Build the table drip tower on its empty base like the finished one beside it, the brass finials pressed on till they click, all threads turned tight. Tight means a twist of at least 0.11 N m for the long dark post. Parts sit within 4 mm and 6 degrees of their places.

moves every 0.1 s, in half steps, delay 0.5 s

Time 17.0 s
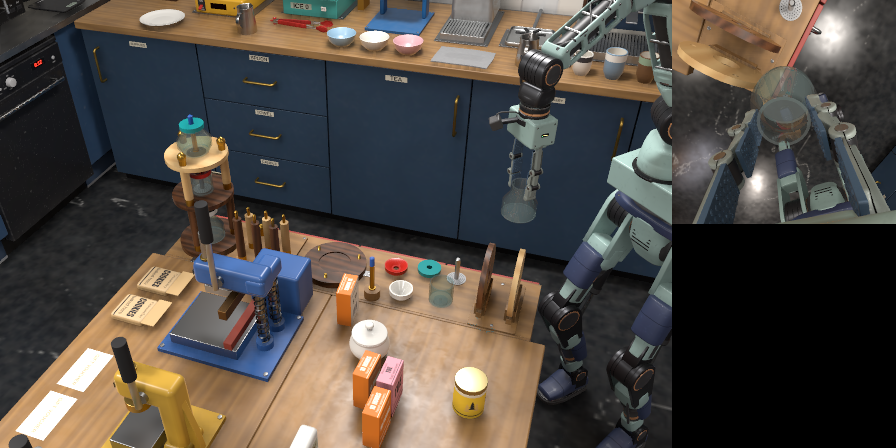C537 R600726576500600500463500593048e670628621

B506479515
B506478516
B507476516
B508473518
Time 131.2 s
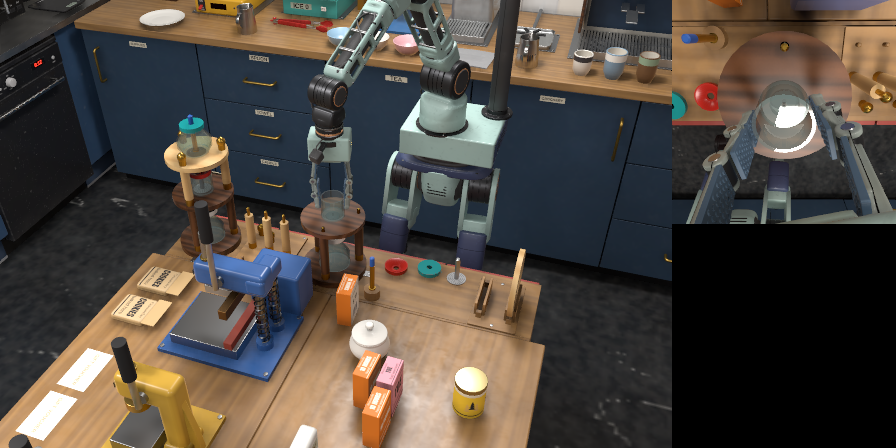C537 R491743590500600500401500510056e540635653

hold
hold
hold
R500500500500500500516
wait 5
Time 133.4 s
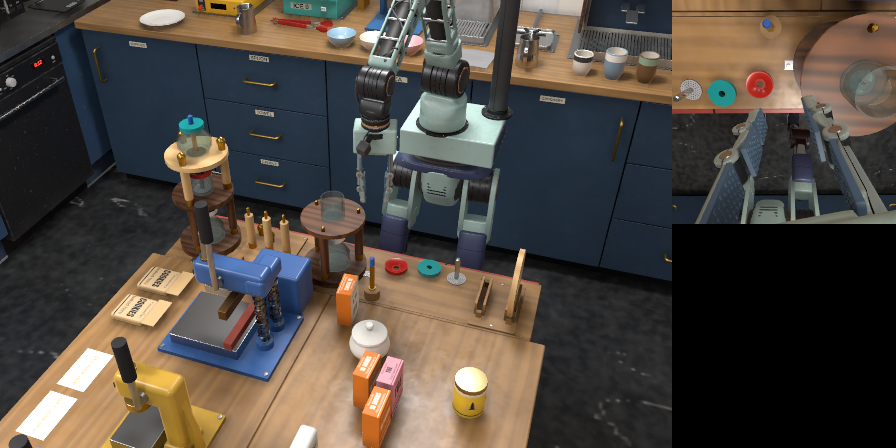C537 R523739584499600500401499510030e554630656

R603574481
R579568485
R551552489
R524530496
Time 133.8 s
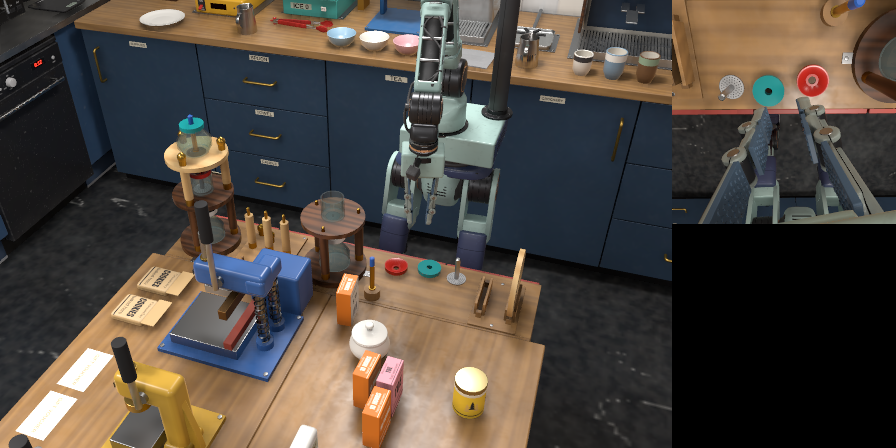C537 R549753579499600500401499510030e559632650

hold
hold
R500498500
R500502500
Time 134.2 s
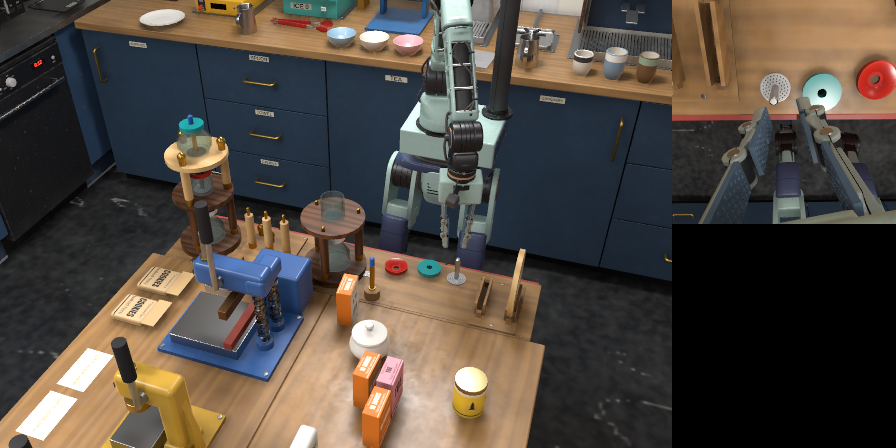C537 R566766576499600501401499510030e563636641

R500520500
R500538500
R500546498
R500540500498500500500
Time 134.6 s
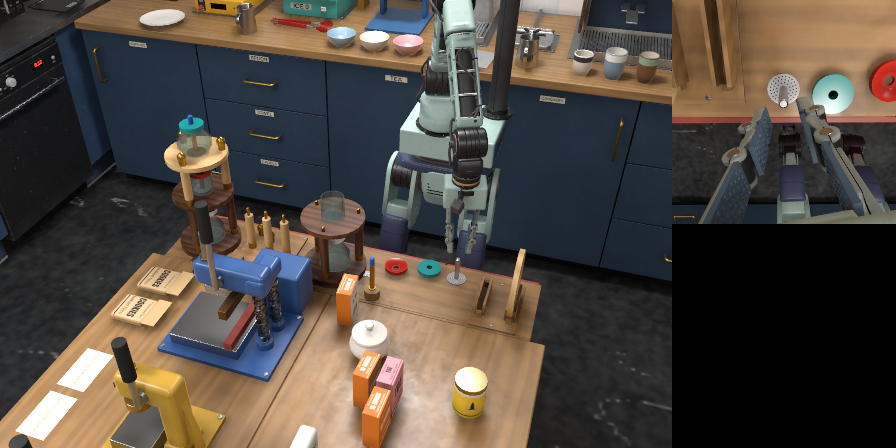C537 R567768575500600500401500510030e564638638

R500524500
hold
hold
R500498500500500500470
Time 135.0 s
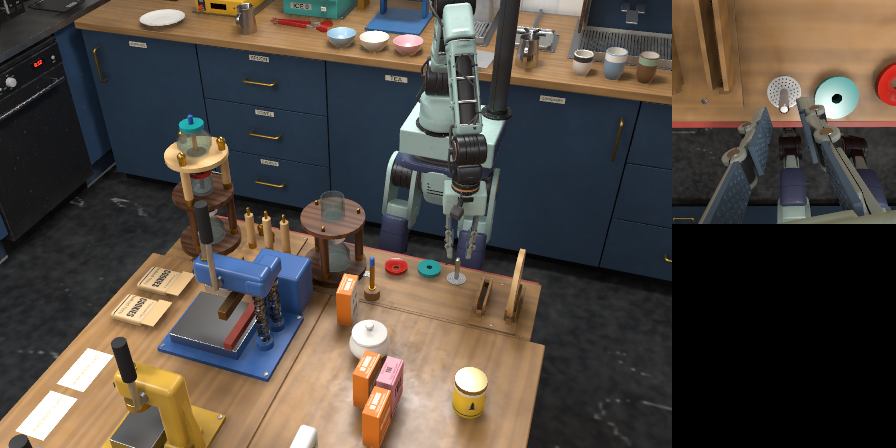C537 R568774575500600500401500510030e564639636

hold
R500500500
hold
hold
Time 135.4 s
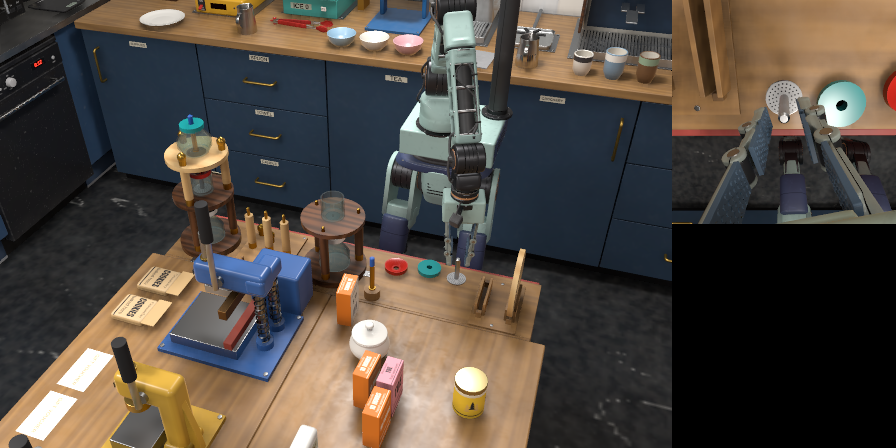C537 R567778575500600499401500510030e564642633

hold
hold
hold
R500488500
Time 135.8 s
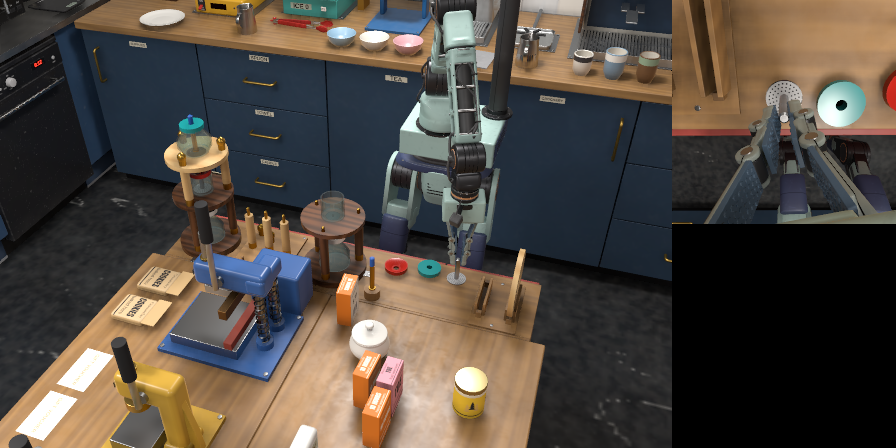C537 R567778575500600499401500510011e564642633

R498472500
R488438503
R472406505
R451392511
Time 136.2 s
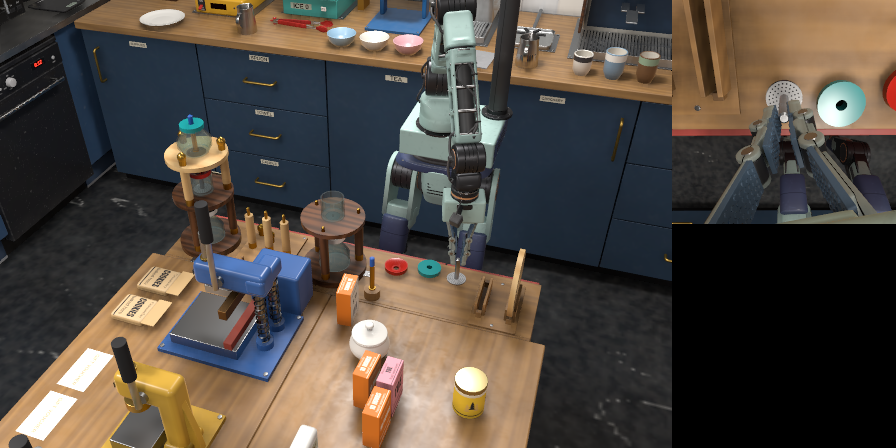C537 R567778575500600499401500510010e564642633

R433394514
R419400513
R411406514
R405414517
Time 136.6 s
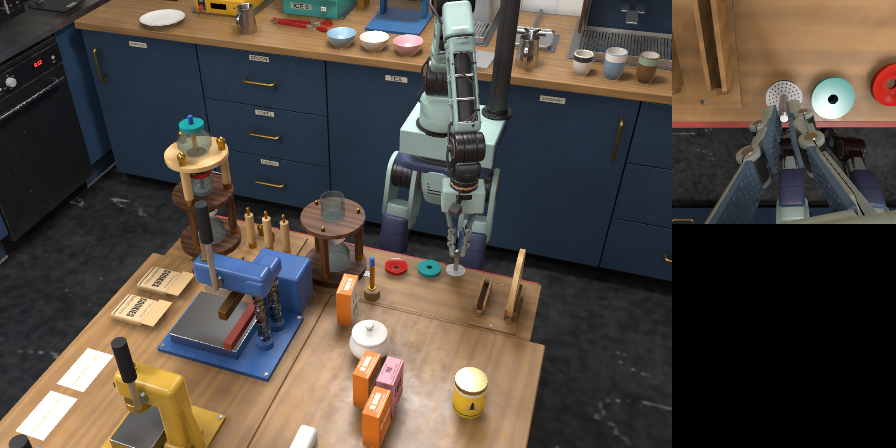C537 R566768575500600499401500510010e564638637

R399420519
R393426520
R393434520
R387444518
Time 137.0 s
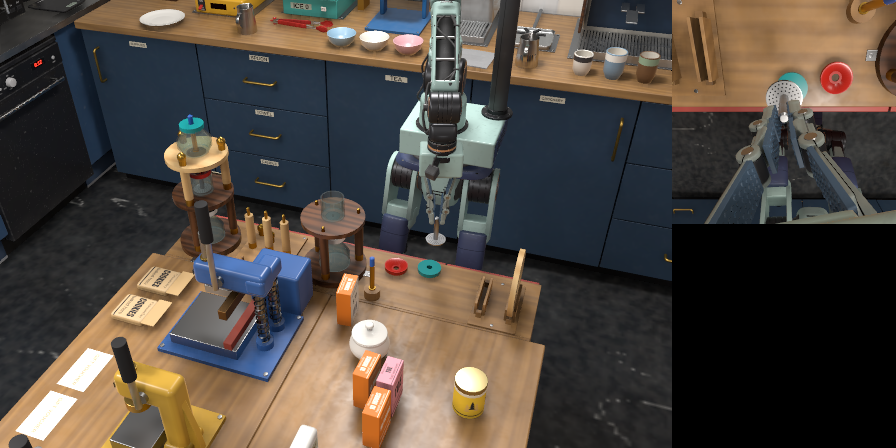C537 R551746579500600499401500510010e561630652

R383452521
R379464521
R383478521
R407500515
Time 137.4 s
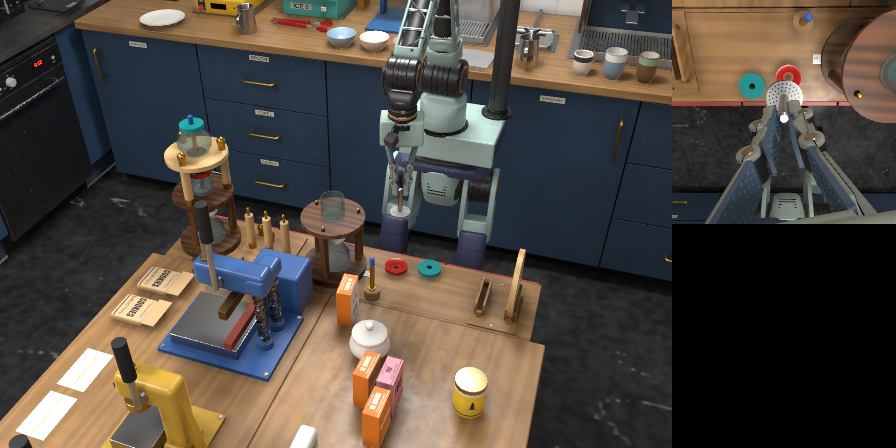C537 R529728583500600499401501510010e558628660

R437518512
R470516505
R492504501
hold
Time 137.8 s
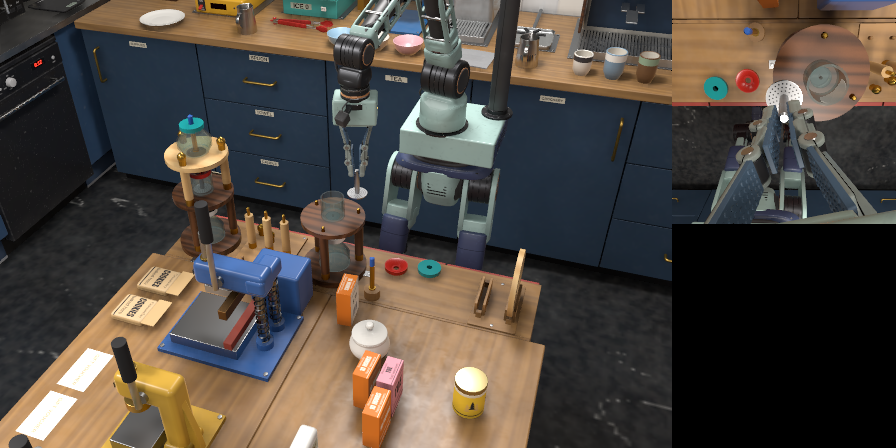C537 R500718588501600499401501510010e549630659

hold
R500502500
R500504498
R502508498
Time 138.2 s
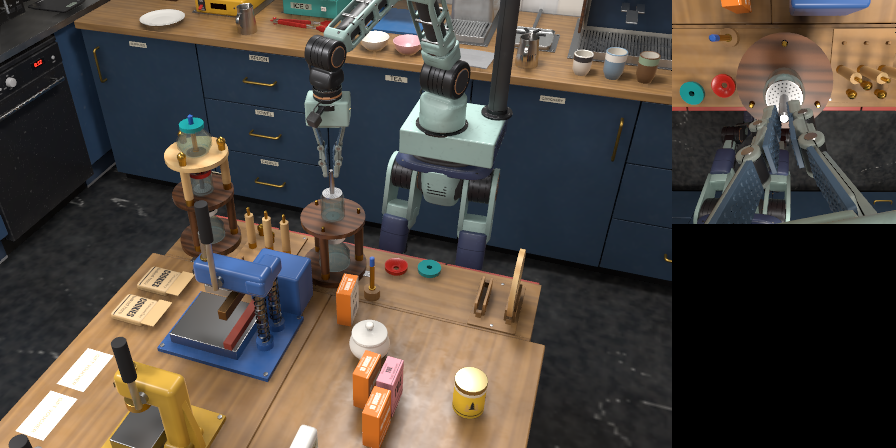C537 R491721590500600499401500510010e545632657

R502510498
R500510500
R500510500
R500512500
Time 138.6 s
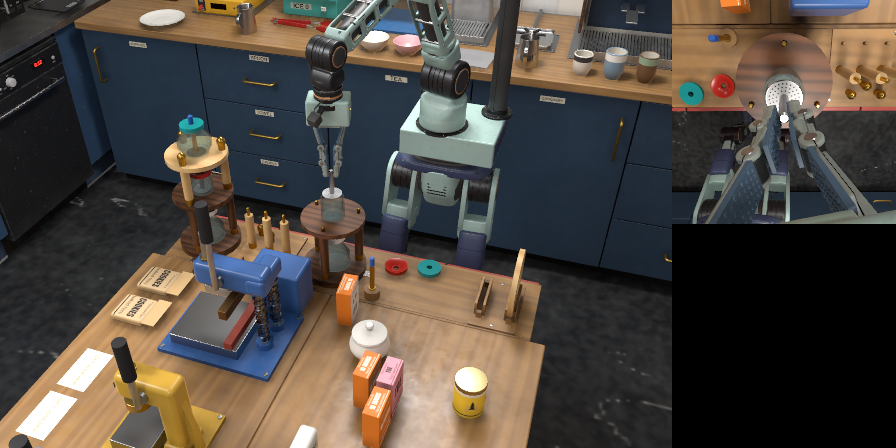C537 R491721590500600500401500510010e545631657

R500512500
R500510500
R500510500
R500510500
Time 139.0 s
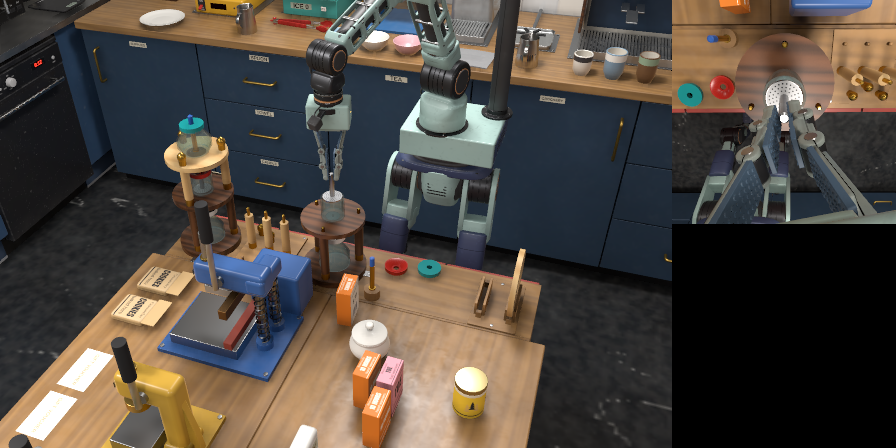C537 R492723590500600500401500510010e545632657

R500510500
R500510502
R500512502
R500512500
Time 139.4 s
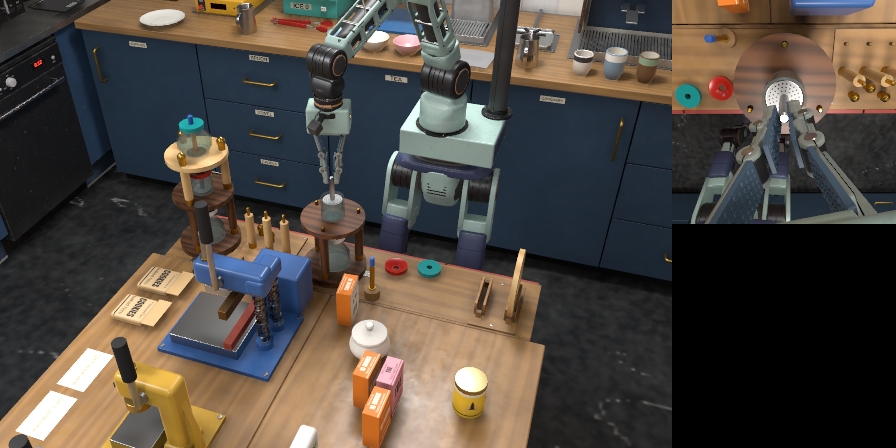C537 R492725590500600500401500510010e544632656

R500512500
R500510500
R500510500
R500510500
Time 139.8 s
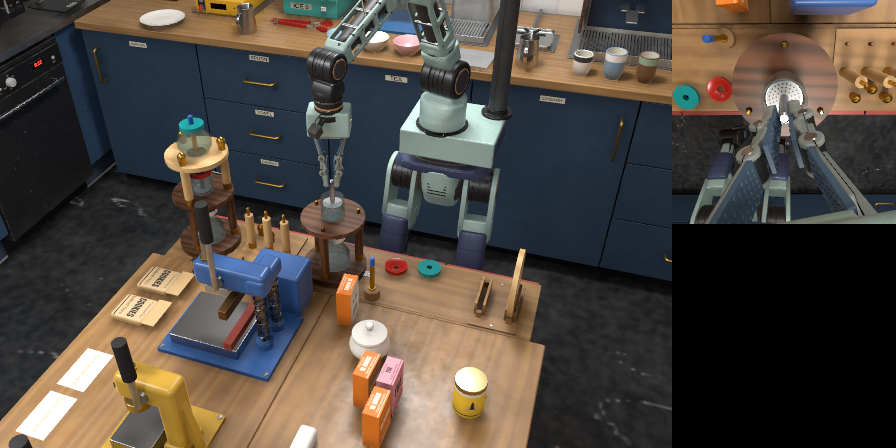C537 R492728590500600500401500510010e544632656

R500512500
R500510500
R502510500
R502510500
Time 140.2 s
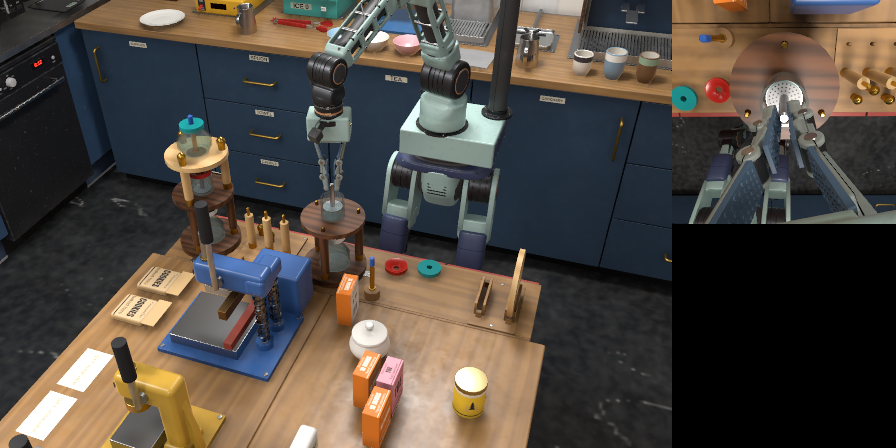C537 R492730590500600500401500510010e544633656

R500512500
R500510500
R500510500
R500508500
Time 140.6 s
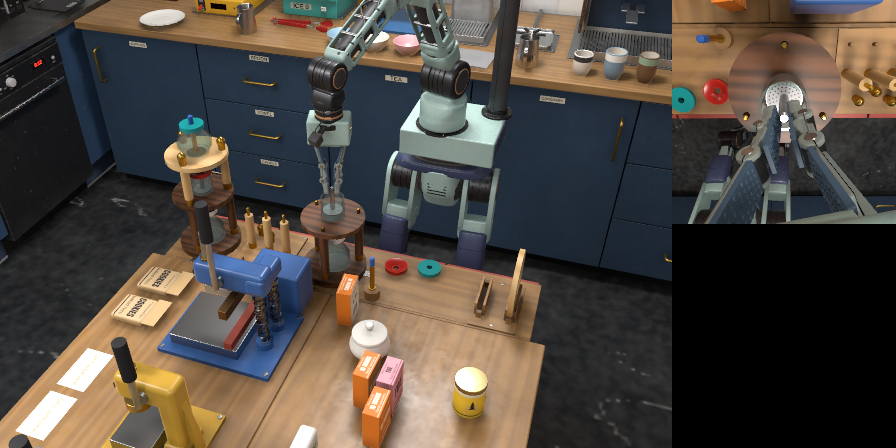C537 R491733590500600500401500510010e543633655

hold
R500500500
hold
hold
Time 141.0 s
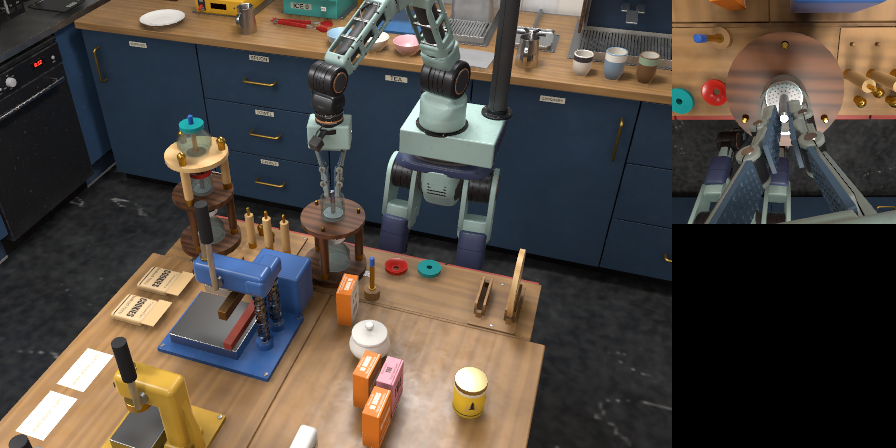C537 R492735590500600500401500510010e543633654

hold
hold
hold
R500500500500500500515
hold
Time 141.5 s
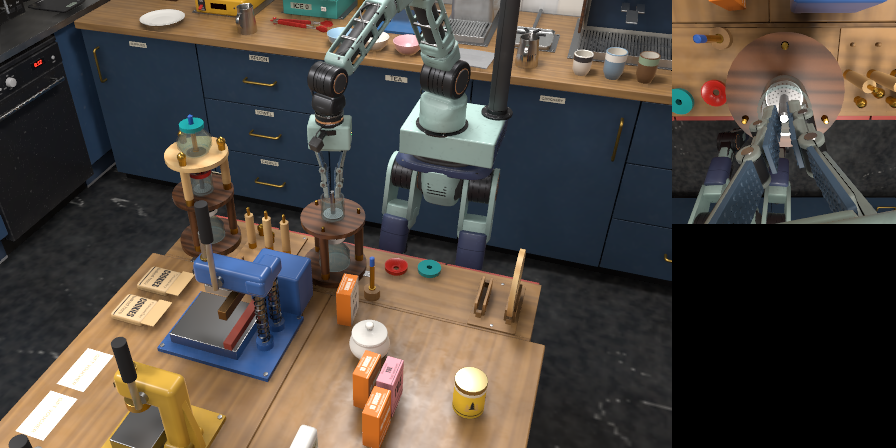C537 R492735590500600499401500510010e543634654

hold
hold
hold
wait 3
R500478500
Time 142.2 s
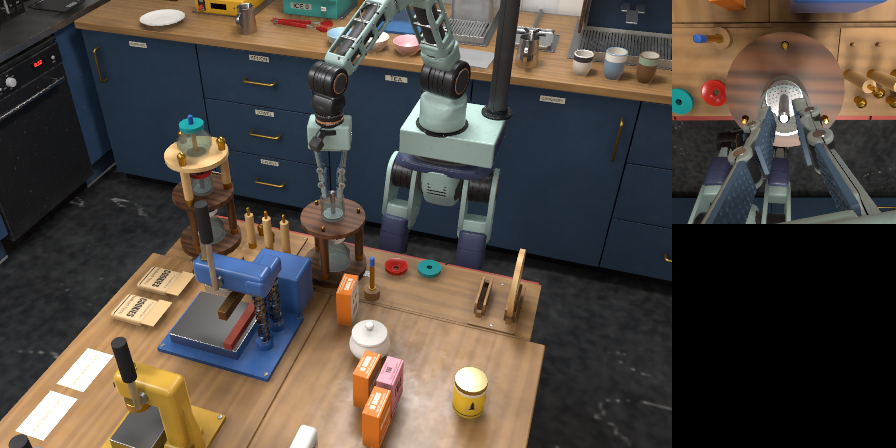C537 R492736590500600499401500510026e543634654

R504456500
R520456500500504500500
R544472500500508500540
R576498497500516500540
R598524495500526500540
R604550493500534500536
